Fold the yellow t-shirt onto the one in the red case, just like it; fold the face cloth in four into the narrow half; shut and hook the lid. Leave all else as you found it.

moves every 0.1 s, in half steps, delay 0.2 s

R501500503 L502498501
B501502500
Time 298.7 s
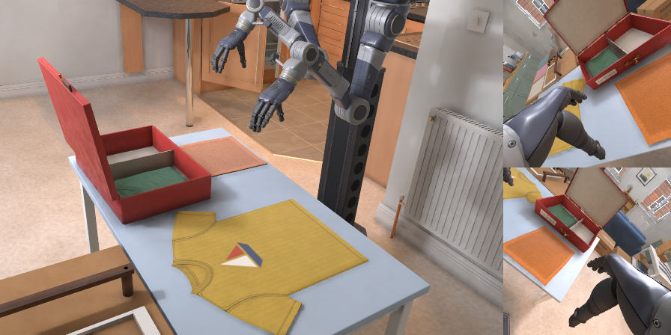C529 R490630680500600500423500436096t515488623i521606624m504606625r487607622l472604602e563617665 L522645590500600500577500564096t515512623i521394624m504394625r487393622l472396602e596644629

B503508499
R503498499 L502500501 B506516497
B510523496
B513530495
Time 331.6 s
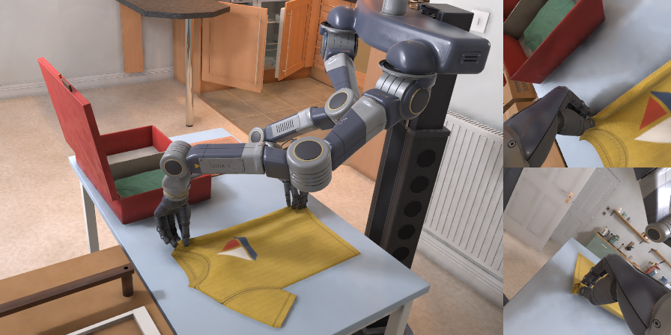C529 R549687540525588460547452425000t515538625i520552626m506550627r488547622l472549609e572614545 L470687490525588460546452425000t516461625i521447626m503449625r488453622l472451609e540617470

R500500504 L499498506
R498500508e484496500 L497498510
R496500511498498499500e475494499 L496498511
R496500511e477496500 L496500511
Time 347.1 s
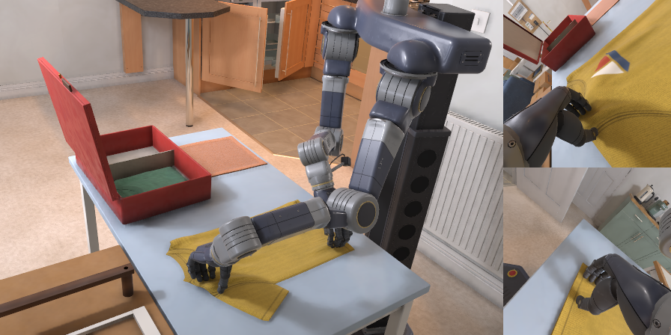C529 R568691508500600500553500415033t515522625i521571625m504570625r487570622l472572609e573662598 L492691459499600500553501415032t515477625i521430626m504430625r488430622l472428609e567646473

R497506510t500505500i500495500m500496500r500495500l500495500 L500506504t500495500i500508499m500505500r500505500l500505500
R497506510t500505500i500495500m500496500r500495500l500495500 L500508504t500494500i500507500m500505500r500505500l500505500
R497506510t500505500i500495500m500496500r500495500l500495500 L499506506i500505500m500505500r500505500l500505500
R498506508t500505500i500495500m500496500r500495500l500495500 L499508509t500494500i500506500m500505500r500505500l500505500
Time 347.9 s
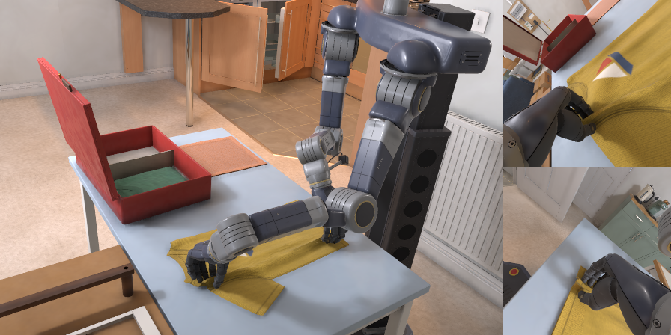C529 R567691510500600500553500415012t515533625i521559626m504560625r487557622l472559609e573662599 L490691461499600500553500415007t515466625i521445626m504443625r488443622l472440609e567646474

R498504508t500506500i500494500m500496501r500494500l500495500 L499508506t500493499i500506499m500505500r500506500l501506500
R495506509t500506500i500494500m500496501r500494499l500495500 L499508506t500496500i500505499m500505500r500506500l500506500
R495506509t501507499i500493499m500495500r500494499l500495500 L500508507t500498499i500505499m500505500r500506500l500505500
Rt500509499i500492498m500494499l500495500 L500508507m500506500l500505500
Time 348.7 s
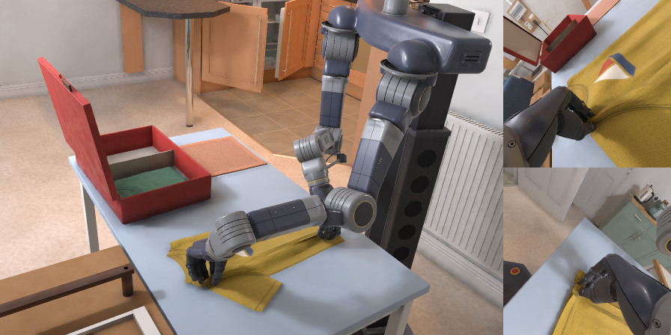C529 R566690511500600500553500415001t514537626i522554626m504552626r487548622l472549609e573662600 L490691462499600500553500415001t515466625i521449626m504449625r487453622l472451609e566647474

Rt504534485i498481492m501492495 Lm501509495
Rt505542479i497477490m501490494
Lt505462481
hold
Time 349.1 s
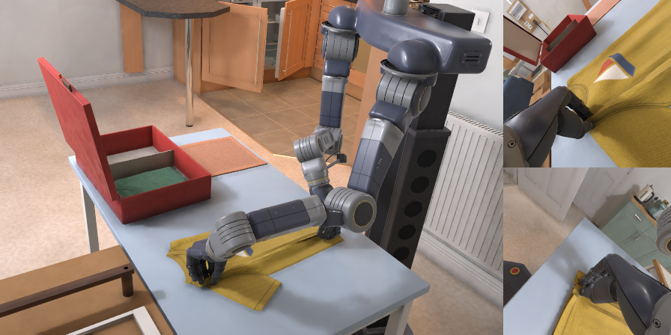C529 R566690511500600500553500415000t514539625i521552626m503552626r487548621l472549609e573662600 L489691462500600500553500415000t515464625i520448626m505449625r487453622l472451609e566646474

Rt506540480m502489494 Lm500510495
hold
Rt506540480 L502508504
R500500504m501488494 L502502504
R500490507 L501492505
R499482509 L499484509
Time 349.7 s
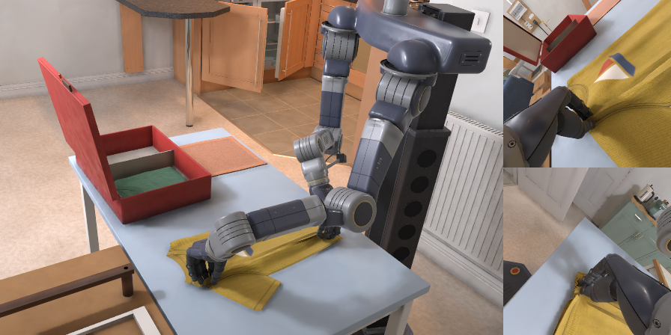C529 R566690512500600501553500415000t513540625i522551626m503552626r487548621l472549609e573662600 L490690462500600500553500415000t515463625i520448626m505448625r487453622l472451609e566646474

R498478511t507540480 L497476510
R498478511 L496472511
R498478511 L495470513
R496478511 L494470515
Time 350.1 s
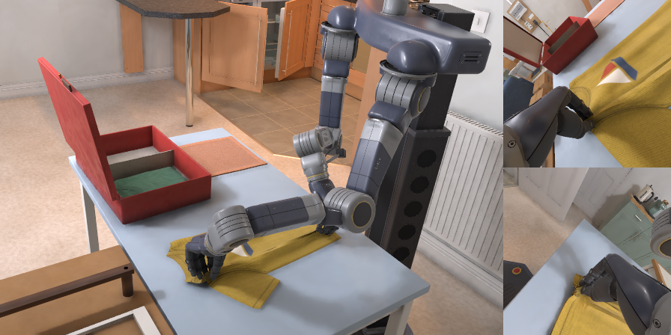C529 R565686513500600501553501415000t513541625i522551626m502552626r487548621l472549609e573662600 L489686464500600500553500415000t515463625i520448626m505448625r487453622l472451609e565646474

R493478512 L492468518
R492478514 L488466523
R493478516 L486464527
R492478518 L484462530
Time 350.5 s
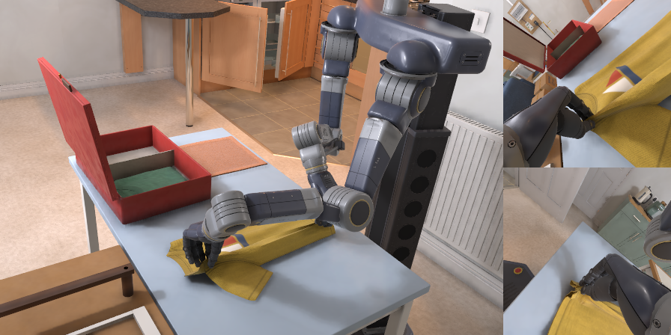C529 R564681516500600501553500415000t513541625i522551626m502553626r487548621l472549609e573662600 L486680467500600500553500415000t515463625i520448626m505448625r487453622l472451609e564646474

R492480518i496478489 L483460532
R492480518 L484460535
R492480518t507539480 L484462535500498500500
R492482518 L482464534
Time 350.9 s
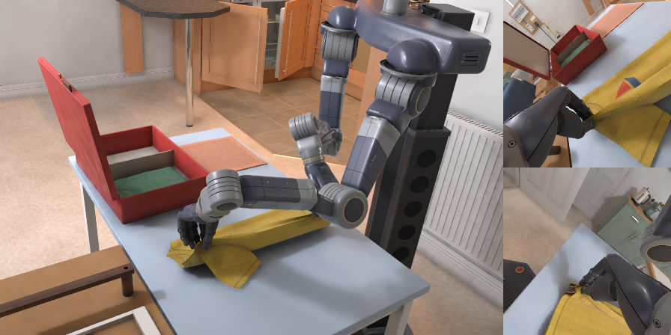C529 R561676520500600501553500415000t513542625i522552626m502553627r487548621l472549609e572662600 L482670475500600500553500415000t515463625i520448626m505448625r487453622l472451609e560644475

R493484516 L483466532
R494488515 L486468531
R495488513 L489470531
R495488513 L489472531
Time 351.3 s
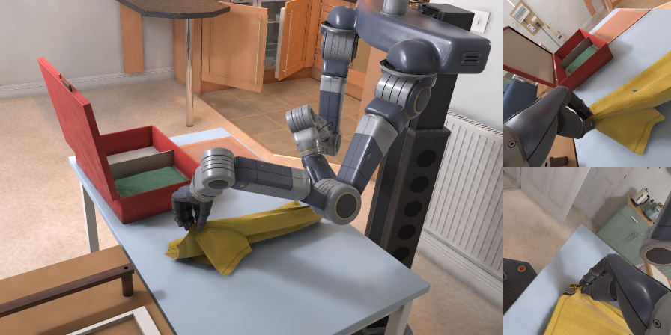C529 R559673522500600501553500415000t513542625i522552626m502553627r487548621l472549609e572662600 L479664481500600500554500416000t515463625i520448626m505448625r487453622l472451609e557642476

R495488513 L490472529
R495488513 L490472529
R495490513 L487472530
R496490511 L489474531
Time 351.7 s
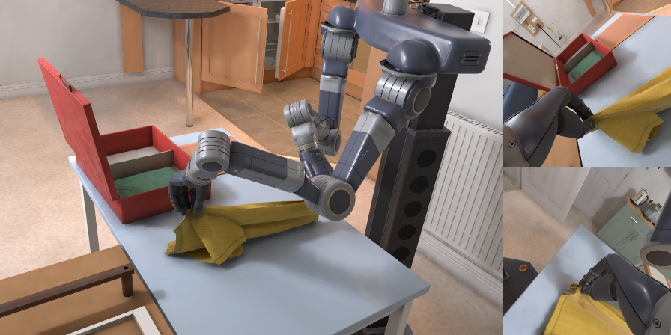C529 R558671525500600501553500415000t513542625i522552626m502553627r487547621l472549609e572662600 L476658487500600500554500416000t515463625i520448626m505448625r487453622l472451609e553640477

R496490511 L492476530
R497492510 L492476530
R497492510 L492476530
R497494510 L492478530
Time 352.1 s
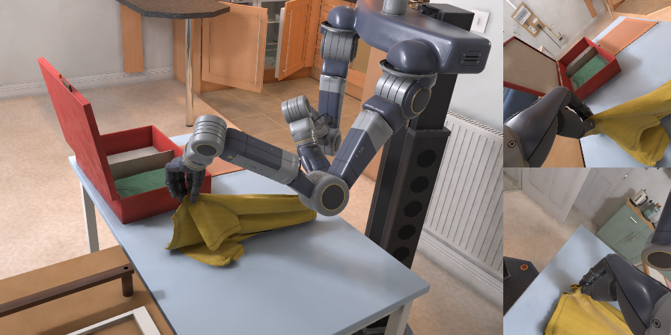C529 R556668527500600501553500415000t513542625i522552626m502553627r487547621l472549609e571662599 L473652494500600500554500416000t515463625i520448626m505448625r487453622l472451609e550638478

R497494510 L493480528
L495486520
hold
hold
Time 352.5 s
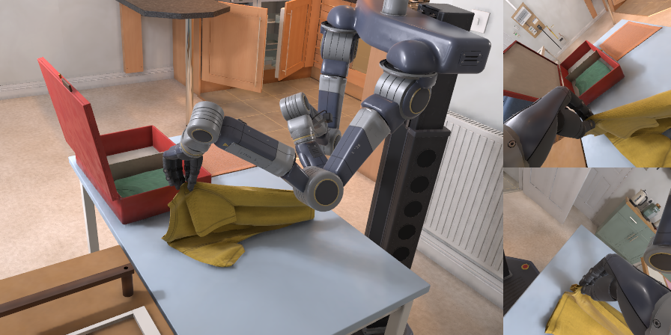C529 R556668528500600501553500416000t513542625i522552626m502553627r487547621l472549609e571662599 L471649499500600500554500416000t515463625i520448626m505448625r487453622l472451609e547637480

hold
hold
hold
hold
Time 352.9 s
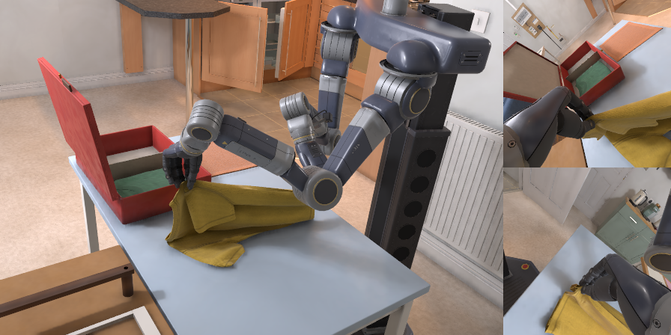C529 R556668528500600501553501415000t513542625i522552626m502553627r487547621l472549609e571662599 L471649499500600500554500416000t515463625i520448626m505448625r487453622l472451609e547637480

hold
hold
hold
hold
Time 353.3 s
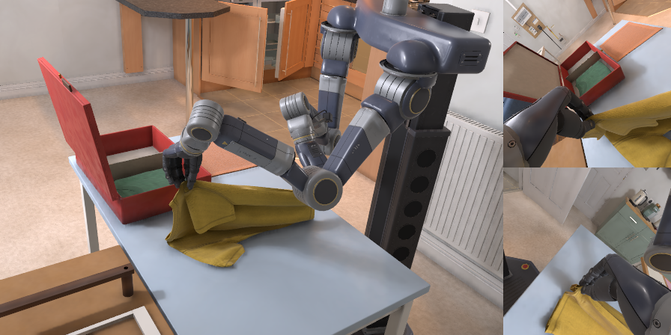C529 R556668528500600501553501415000t513542625i522552626m502553627r487547621l472549609e571662599 L471649499500600500554500416000t515463625i520448626m505448625r487453622l472451609e547637480

hold
hold
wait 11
Le501494487
Le504490477
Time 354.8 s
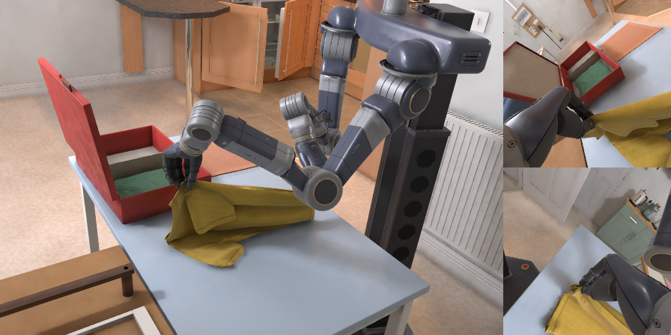C529 R556668528500600501553501415000t513542625i522552626m502553627r487547621l472549609e571662599 L471649499500600500554500416000t515463625i520448626m505448625r487453622l472451609e547637480

Le504488477
R501500503501500503500 L501500503502500501500e506492482
R500504504504500505500 L500508504505500503500e510504494
R501506505509500505500 L500516504509500508500e512514503
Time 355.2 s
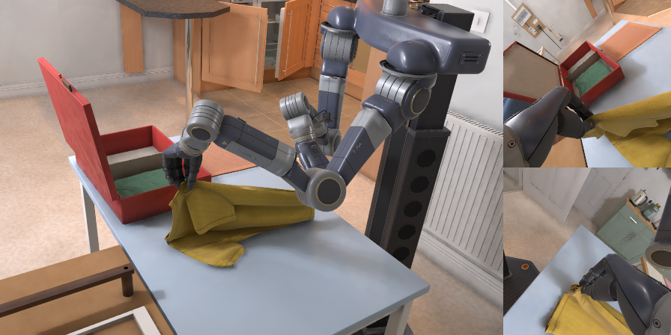C529 R555668528499600501553501415000t513542625i522552626m502553627r487547621l472549609e571662599 L471649499500600501554500416000t515463625i520448626m505448625r487453622l472451609e549635475

R501506503510500506500 L498516503511500509500
R501508503509500508500 L500516500510500506500
R502508501511500509500 L501514498510500506500
R503508502511500509500 L501512498509500508500
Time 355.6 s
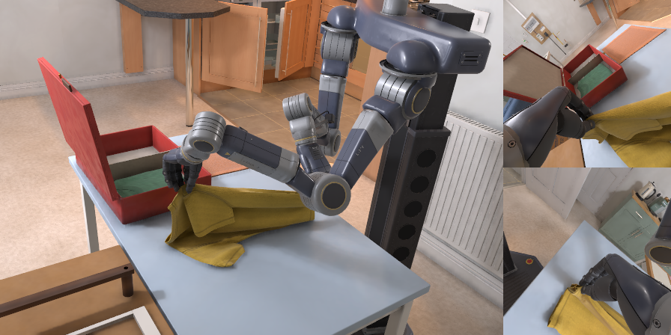C529 R555670529494599509553511416000t513542625i522552626m502553627r487547621l472549609e571662598 L471653499495599509553511416000t515463625i520448626m505448625r487453622l472451609e552638476

R504508500509500508500 L503510495509500508500
R505508496510500506500 L507510488509500505500
R506510494510500506500 L511510481507500504500
R506510494509500508500 L514510476507500504500
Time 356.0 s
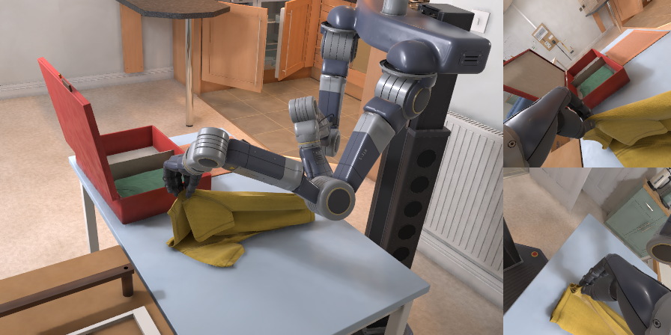C529 R555672529489598517552521417000t513542625i522552626m502553627r487547621l472549609e570661595 L471656497490598516553519417000t515463625i520448626m505448625r487453622l472451609e555642477

R506510494509500508500 L514510476507500504500
R508510495510500506500 L513508478507500504500
R507512497509500505500 L513510482505500503500
R505512496507500504500 L512514484503502502500
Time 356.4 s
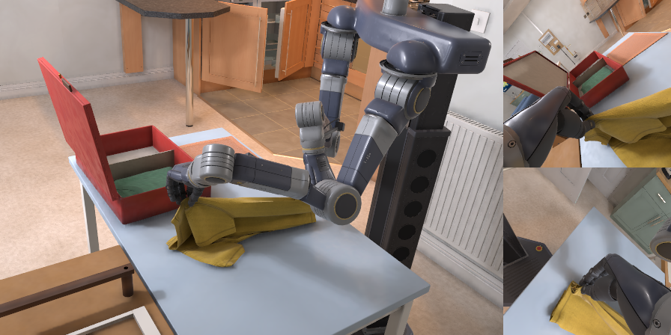C529 R556674527484596524551529419000t513542625i522552626m502553627r487547621l472549609e570660593 L473658492487597521552525418000t515463625i520448626m505448625r487453622l472451609e559644476

R505510496507500504500 L510516483503500502500
R506510494506500506500 L508516482504500505500
R506512494506500506500 L510516483504500505500
R508512495505500503500 L512516484503500502500
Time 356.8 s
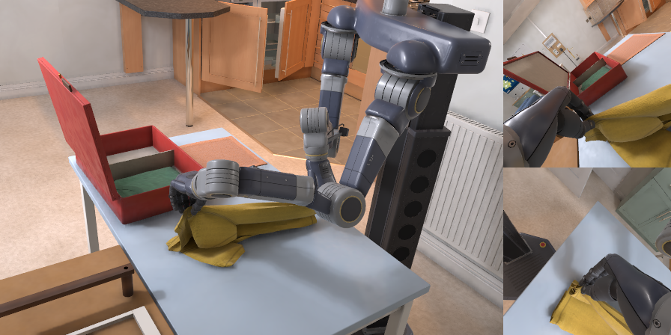C529 R557677526480593530550536421000t513542625i522552626m502553627r487547621l472549609e570660591 L475662487484596525551529419000t515463625i520448626m505448625r487453622l472451609e561645476

R507510497505500503500 L510518483503500502500
R505510496507500504500 L510518483503500502500
R506510494506500506500 L510518483503500502500
R507510492506500506500 L510516483505500503500
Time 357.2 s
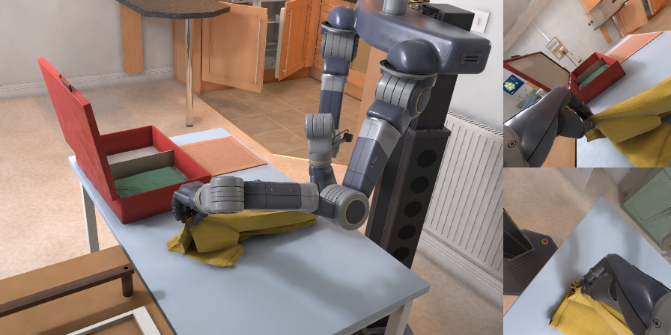C529 R558679525478591534549541423000t513542625i522552626m502553627r487547621l472549609e570659589 L477666484483595527551532420000t515463625i520448626m505448625r487453622l472451609e563646476

R507510492505500503500 L511516486505500503500
R507512492505500503500 L511516486502500504500
R509510493506500506500 L511516486503500502500
R509510493506500506500e508494486 L511516486505500503500
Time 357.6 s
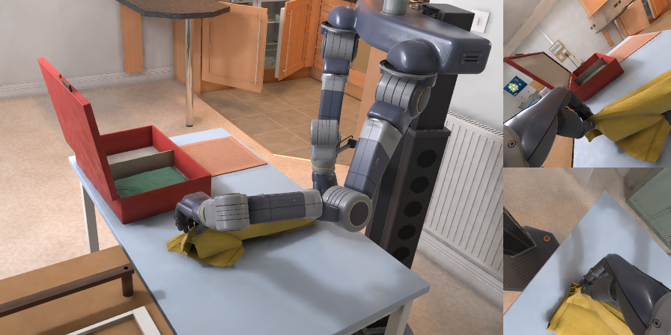C529 R559682523475589538548546425000t513542625i522552626m502553627r487547621l472549609e570658587 L479670480481593530550536421000t515463625i520448626m505448625r487453622l472451609e565647476

R508510491507500504500 L512516484
R508510491507500504500 L512516484503500502500
R508508491505500503500 L511516486505500503500
R510508492505500503500 L509516485505500503500
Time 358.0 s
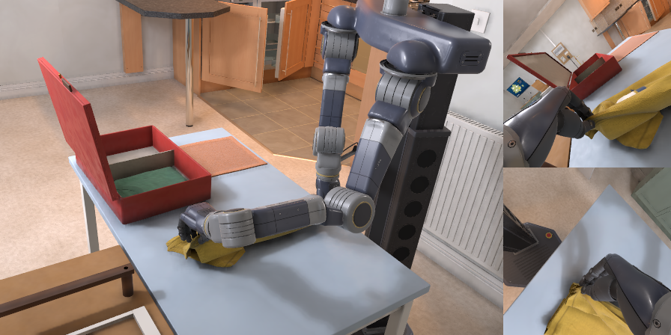C529 R560684520472585544546552428000t513542625i522552626m502553627r487547621l472549609e571657584 L482674475479592534549540423000t515463625i520448626m505448625r487453622l472451609e566647475

R510506492506500506500 L512516484503500502500
R509506489504500505500 L512516484502500504500
R509506489503500502500 L511516486
R508506491 L511516486502500501500
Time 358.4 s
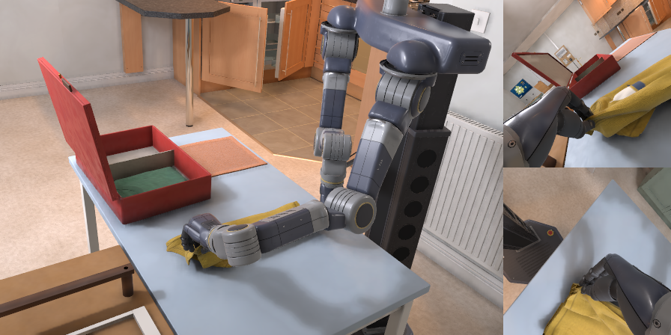C529 R562686518469583547544556430000t513542625i522552626m502553627r487547621l472549609e571656581 L483678472477590537548543424000t515463625i520448626m505448625r487453622l472451609e567647475

R508504491502500501500 L511514486502500501500
R510504492 L511514486502500501500
R510504492501500503500 L512514484502500501500
R508504491502500504500 L512516484502500501500
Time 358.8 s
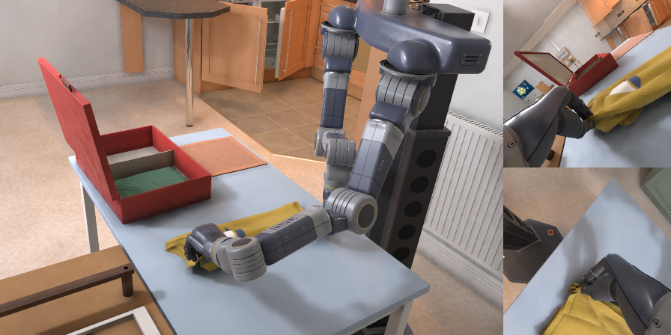C529 R564687516469582549544558431000t513542625i522552626m502553627r487547621l472549609e571654579 L486682468476589538548545425000t515463625i520448626m505448625r487453622l472451609e567646473

R509502489 L511516486502500501500
R509502489502500501500 L511514486502500501500
R508502491 L512514484501500503500
R509502493502500501500 L512512488501500503500
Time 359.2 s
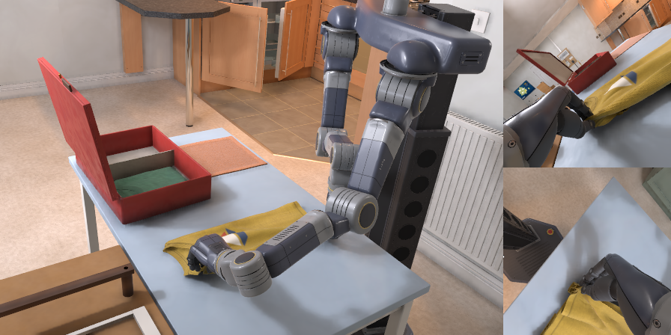C529 R565688513467580550543560432000t513542625i522552626m502553627r487547621l472549609e572653576 L488686464475588540547547425000t515463625i520448626m505448625r487453622l472451609e567645471

R507500497 L508504495
hold
L501498503
hold
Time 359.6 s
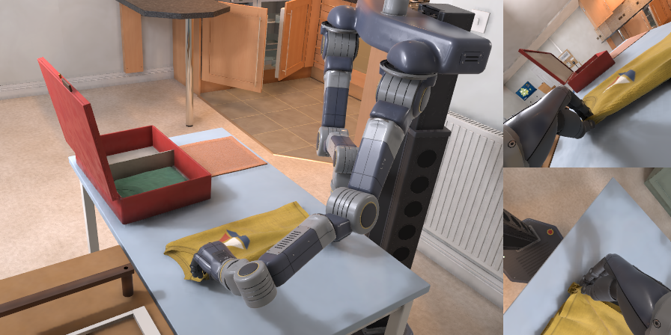C529 R566688512467580551543560433000t513542625i522552626m502553627r487547621l472549609e572652575 L489687462474588540547548426000t515463625i520448626m505448625r487453622l472451609e567644471

hold
Le506494485
hold
L502498501e508490482
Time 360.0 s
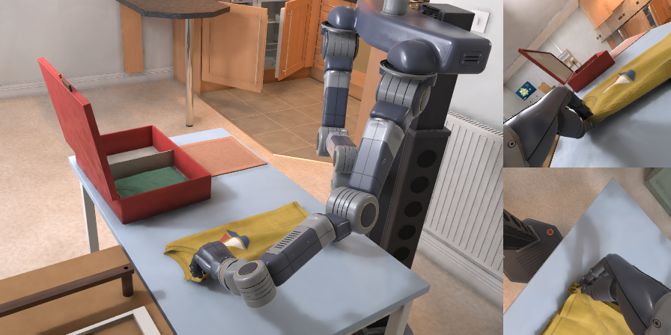C529 R566688512467580551543560433000t513542625i522552626m502553627r487547621l472549609e572652575 L489687463474588540547547425000t515463625i520448626m505448625r487453622l472451609e567644469

Le510488480
L502498501e508490482
R503500499 L504498498e503492488
R507498497500502500500 L505498496e500494493
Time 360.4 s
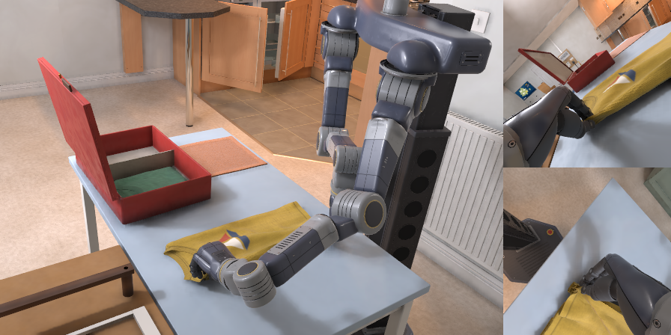C529 R566688512467580551543560433000t513542625i522552626m502553627r487547621l472549609e572652575 L489688462474588540547548426000t515463625i520448626m505448625r487453622l472451609e570642466

R509498493 L506498494
R509500493 L507498492
R509500493 L507496492
R509498493 L508496495501500498500
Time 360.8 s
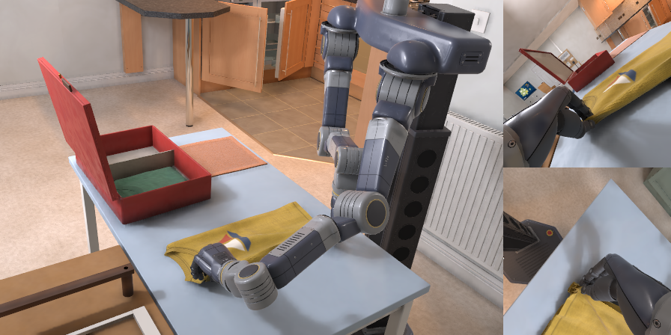C529 R567688510468580551542560432000t513542625i522552626m502553627r487547621l472549609e573651574 L490688461474588540547548426000t515463625i520448626m505448625r487453622l472451609e570641465

R506498494 L506498494
R506500494 L506498494
hold
L503498499
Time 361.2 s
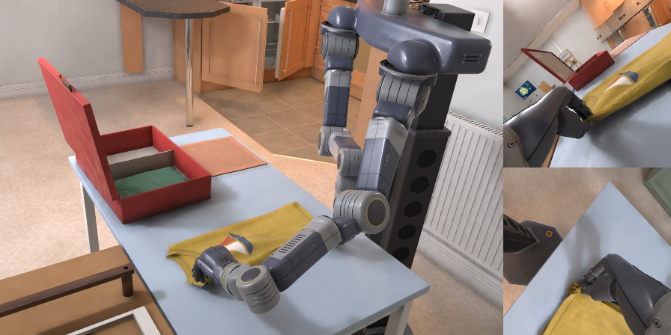C529 R569688508468580551542560432000t513542625i522552626m502553627r487547621l472549609e573650572 L491687459475588541547548426000t515463625i520448626m505448625r487453622l472451609e570640464

hold
hold
hold
hold
R503498502t507537482i496479490m503488494l500501500 Lt505464482i499520491m500509495r500499500l500499500
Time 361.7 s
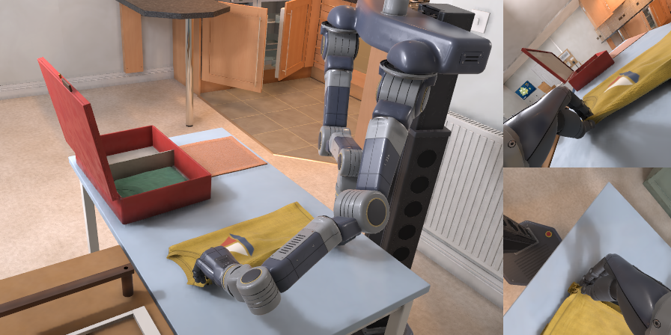C529 R569688508468580551542560432000t513542625i522552626m502553627r487547621l472549609e573650572 L491687458475588541547548426000t515463625i520448626m505448625r487453622l472451609e570640464

Rt505521491i498491496m502497497r499508501l499507501 Lt503478491i500508496m500500498r499493500l498493501
R502496501498500499500t503494498i499509499m501510498r499521502l499519501 L502496504t501502498i501491499m500489500r499482501l498480501
R501496503t502480499i499518500m501515499r499521500l500520500 L502496504499500502500t500515500i500482500m500484501r500476500l499479500
R501496503t502476500i499519499m502513499r501513499 L502496501t500519500i500483500m500486500r500482499l501482499
R501494503498500499500t501481500i499515499m501512500r501508499l501508499 L502494501i500486500m500488500r501490499l502492499
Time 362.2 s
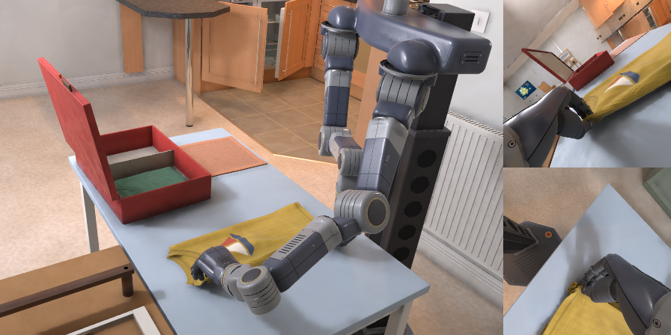C529 R569688508468580551543560432017t515532624i522564626m503564625r486567622l471568610e573650572 L491687459475588540547548426018t515469624i521436626m504436626r487433623l471432610e570640464

R502492501t500493500i499505499m500506500r501505500l501506499 Lt500506500i500495499m500494499l502495499
R502494501t500499500m500503500 L502496504m500497500
R502494501498500499500t500501500 L502494501
R502494501 L502494501t500499500
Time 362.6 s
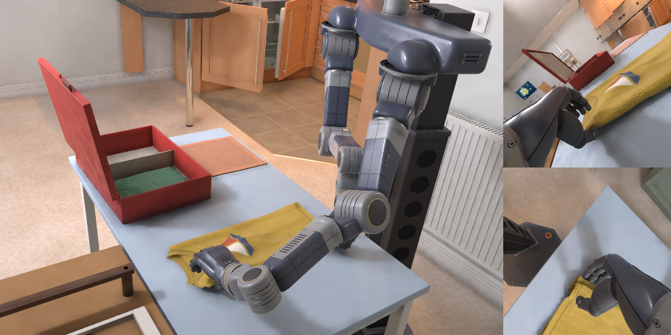C529 R569687508469581550543559432038t515520624i521573625m504572625r487572622l472574609e573650572 L491687459474588540547548426037t515479624i521428625m504428625r487427622l473425609e570640464

R502492501495500497500t500501500 L503492502498500499500
R503488499491500495500 L504490500495500497500
R504488498491500495500 L504488500495500497500
R505488496491500495500 L505488499495500497500
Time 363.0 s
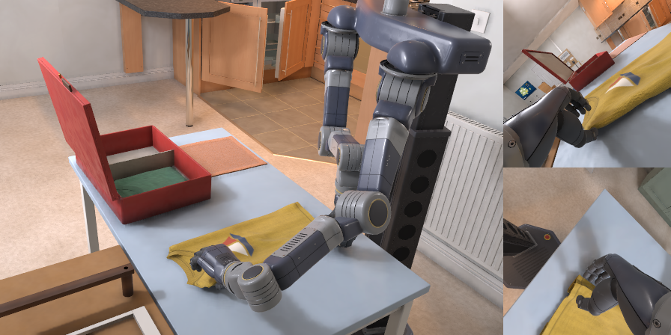C529 R569685507471584546545554429036t515521624i521573625m504572625r487573622l472575609e573651573 L491685458476589538547545425036t515479624i521428625m504427625r488427622l473425609e571641464

R504486498491500495500 L508486498493500496500
R502484501491500495500 L508484498493500496500
R501484503489500491500 L506482501488500493500
R497482505484500488500 L505480503483500490500
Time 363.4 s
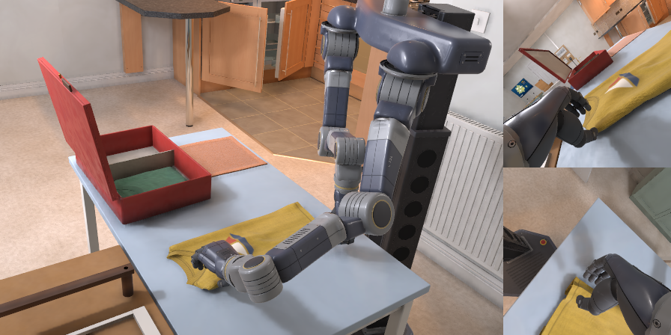C529 R570682506474587541546549426036t515521624i521573625m504572625r487573622l472575609e573652574 L493683457478591535549541423036t515479624i521428625m504427625r488427622l473425609e573641463

R493478508481500489500 L507478504481500489500
R492478509483500490500 L509476505483500490500
R490476508483500490500 L509474505483500490500
R487474511483500490500 L510472506482500487500
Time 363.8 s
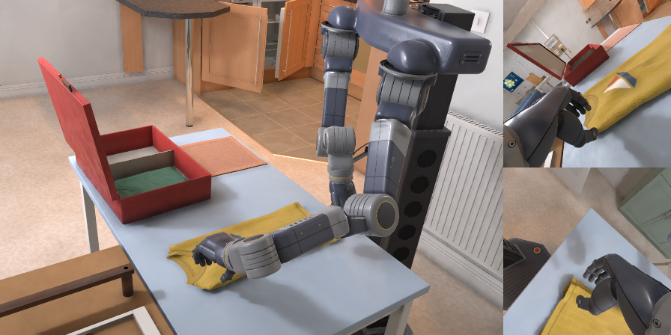C529 R568677507483595528551533420036t515521624i521573625m504572625r487573622l472575609e572654579 L494678457486597521552525418036t515479624i521428625m504427625r488427622l473425609e575642463

R483472513483500490500 L510470506481500489500
R482470515484500488500 L512468507481500489500
R480470514484500488500 L513466510482500487500
R480472514485500491500 L511466509483500490500e502486485
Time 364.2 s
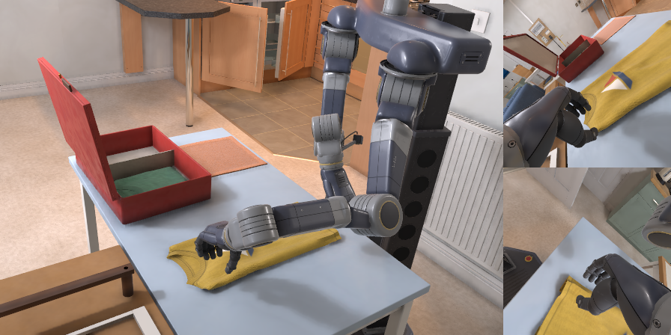C529 R565671509491599515553517417036t515521624i521573625m504572625r487573622l472575609e571656583 L497672457496600506553507416036t515479624i521428625m504427625r488427622l473425609e577641462

R488482512490500494500 L507480504490500494500
L503492502
R502498501
hold
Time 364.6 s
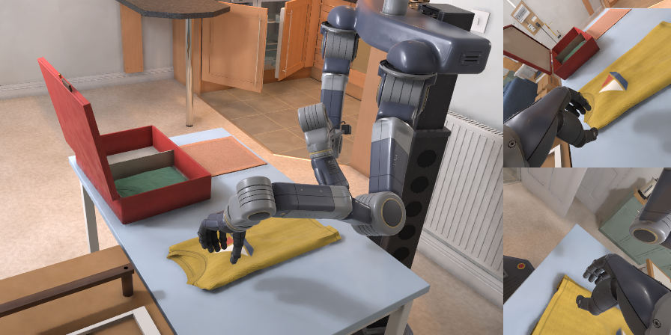C529 R562668510495600508553510416036t515521624i521573625m504572625r487573622l472575609e570658585 L498668458500600500554500416036t515479624i521428625m504427625r488427622l473425609e577639459

hold
hold
B501497504
B504489516
B508478532
